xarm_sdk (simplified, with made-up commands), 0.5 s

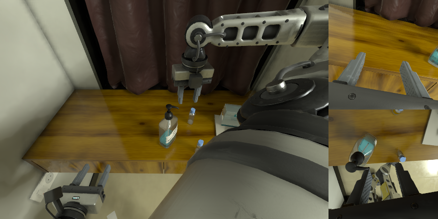R 277 -383 1025, 0 0 -100, -63 -77 0, 42. L 386 -48 870, 62 -73 -28, -76 -65 0, 62. Base. Head -48 45. Camera 94 -60 1337, 47 -52 -71, -74 -67 0
right.set_servo_cartesian([276.8, -383.3, 1025.2, 179.9, 0.1, -39.2])
right.set_gripper_position(326)
left.set_servo_cartesian([385.5, -47.9, 870.0, -179.1, -73.5, -50.6])
left.set_gripper_position(479)
base.move(0.0, 0.0, 0.0)
head.move(-47.9, 45.1)

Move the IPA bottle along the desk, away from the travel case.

right.set_servo_cartesian([284.7, -421.3, 1006.6, 179.9, 0.2, -90.6])
left.set_servo_cartesian([392.4, -141.9, 821.8, -179.1, -78.7, -57.0])
base.move(-0.3, 0.0, 0.0)
